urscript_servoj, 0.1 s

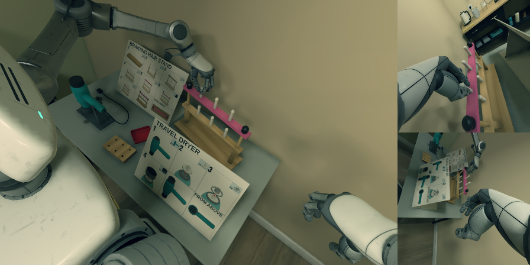R joints 140 132 -113 120 -62 79 135, 363 -418 460, 22 -14 -96, 51 86 -1, 43, tips 14 21 134, 26 80 136, 7 80 135, -11 44 71. L joints 87 62 -89 86 -49 45 130, 652 122 303, 5 -6 -100, -28 96 -7, 4, tips 17 -40 134, 26 -59 135, 6 -62 135, -11 -47 60. Torso joints 730. Base. Camera 102 -264 861, 52 34 -78, 66 -75 11
servoj([2.4405, 2.2963, -1.9657, 2.0935, -1.0827, 1.3869, 2.3526]) # right
rq_move(149) # right
set_thumb([0.014, 0.021, 0.134]) # right
set_index([0.026, 0.080, 0.136]) # right
set_middle([0.007, 0.080, 0.135]) # right
set_ring([-0.011, 0.044, 0.071]) # right
servoj([1.5138, 1.0824, -1.5535, 1.5005, -0.8538, 0.7814, 2.2643]) # left
rq_move(245) # left
set_thumb([0.017, -0.040, 0.134]) # left
set_index([0.026, -0.059, 0.135]) # left
set_middle([0.006, -0.062, 0.135]) # left
set_ring([-0.011, -0.047, 0.060]) # left
set_torso([0.730])
set_base([0.000, 0.000, 0.0000])

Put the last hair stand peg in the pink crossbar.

rq_move(147) # right
set_thumb([0.014, 0.020, 0.134]) # right
set_index([0.025, 0.080, 0.136]) # right
servoj([1.5132, 1.0822, -1.5537, 1.5008, -0.8540, 0.7805, 2.2639]) # left
rq_move(242) # left
set_middle([0.006, -0.063, 0.135]) # left
set_ring([-0.011, -0.046, 0.061]) # left
